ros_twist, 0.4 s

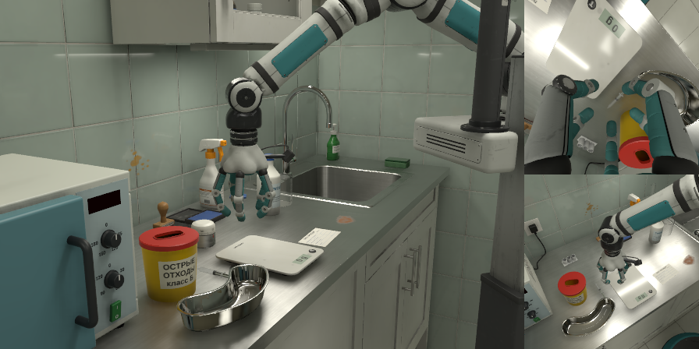R 126 644 148, 3 -1 -100, -51 86 -2, 65, tips 0 -44 147, 37 -12 147, 23 31 147, -23 31 147, -37 -12 147. Camera -957 875 490, 94 -24 -23, -24 -97 -1

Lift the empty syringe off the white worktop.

twist: {linear: {x: 0.063, y: 0.106, z: -0.117}, angular: {x: 0.02, y: -0.04, z: 0.33}}
gripper: {position: 0.058}
thumb: {thumb_x: 0.000, thumb_y: 0.000, thumb_z: 0.000}
index: {index_x: -0.005, index_y: 0.002, index_z: -0.002}
middle: {middle_x: -0.005, middle_y: -0.004, middle_z: -0.002}
ring: {ring_x: 0.004, ring_y: -0.004, ring_z: -0.002}
little: {little_x: 0.005, little_y: 0.002, little_z: -0.002}
